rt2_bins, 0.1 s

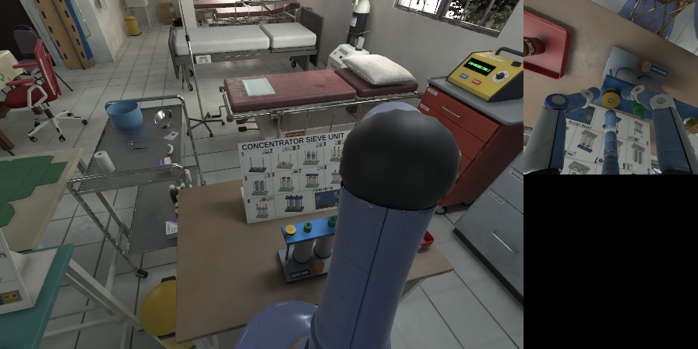R 374 -208 200, 0 1 -100, 14 99 1, 36, tips 0 -26 146, 23 13 146, -23 13 146. Base. Camera 21 132 760, 71 -16 -69, -23 -97 0

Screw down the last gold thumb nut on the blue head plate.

0 128 128 127 128 128 136 203 128 130 128 126 127 128 130 127 128 128 128 128
